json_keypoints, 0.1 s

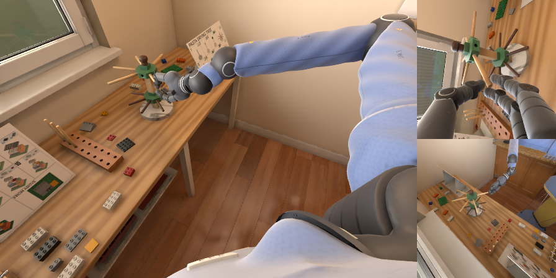R 802 -116 245, 79 39 -47, -33 -38 -86, 3, tips 0 -14 176, 15 17 179, -15 5 175. Base. Camera 126 -38 688, 59 -26 -76, -40 -91 0
{"arm": {"points": [707.2, -162.8, 301.8, 805.7, -111.9, 254.6, 798.2, -120.4, 235.0], "thumb": [0.0, -14.1, 176.4], "index": [15.2, 16.9, 178.6], "middle": [-15.2, 5.2, 174.6]}, "base": [0.0, 0.0, 0.000]}

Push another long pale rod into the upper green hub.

{"arm": {"points": [707.2, -162.8, 301.8, 808.2, -108.9, 261.2, 795.5, -123.3, 228.3], "thumb": [0.0, -22.0, 176.4], "index": [15.2, 21.9, 177.6], "middle": [-15.2, 17.2, 176.6]}}
